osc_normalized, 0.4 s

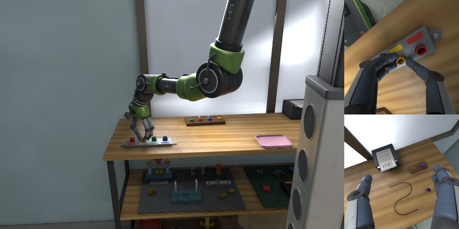R 606 -174 203, 71 -6 -71, -9 -100 0, 126, tips 0 -75 146, 12 74 147, -12 74 147. L 357 607 33, -7 -9 -99, 41 90 -11, 17, tips 0 18 145, 12 -17 147, -12 -17 147. Base. Camera -615 285 494, 92 18 -34, 18 -98 -3

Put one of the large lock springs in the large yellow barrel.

[0.000, 0.000, 0.000, 0.000, 0.000, 0.000, -1.00, 0.000, 0.000, 0.000, 0.000, 0.000, 0.000, 0.000, 0.000, 0.000, 0.096, -0.085, 0.272, 0.113, -0.105, -0.031, 0.72, 0.000, 0.000, 0.000, 0.000, 0.000, 0.000, 0.000, 0.000, 0.000, 0.000, 0.000, 0.000]
